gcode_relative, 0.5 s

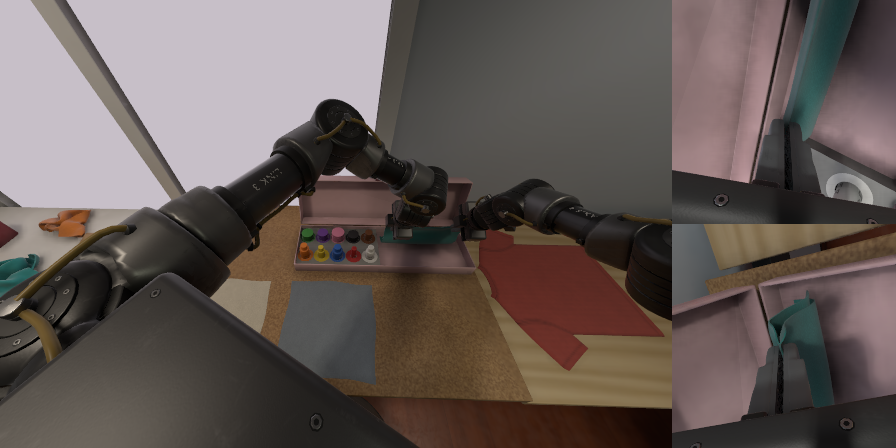R 754 -54 905, 45 25 -86, -75 -41 -52, 2. L 656 125 905, 45 25 -86, -75 -41 -52, 2. Base. Head 30 47. Camera 119 40 1462, 59 34 -73, 50 -87 0

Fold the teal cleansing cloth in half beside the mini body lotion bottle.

T1 G91 G1 X-17.8 Y-10.0 Z-19.3 A0.4 B-0.7 C0.0 S0.0
T2 G91 G1 X-18.1 Y-10.2 Z-19.7 A0.3 B-0.8 C0.0 S4.9
